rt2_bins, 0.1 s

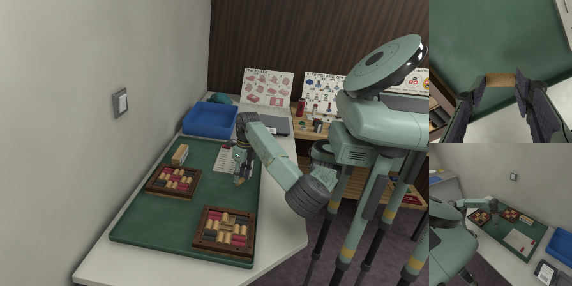R 545 28 97, 0 -1 -100, -50 -87 1, 43. Base. Camera 515 989 741, 13 -88 -46, -98 -18 6

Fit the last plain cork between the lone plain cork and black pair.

0 129 149 128 129 127 143 171 128 128 128
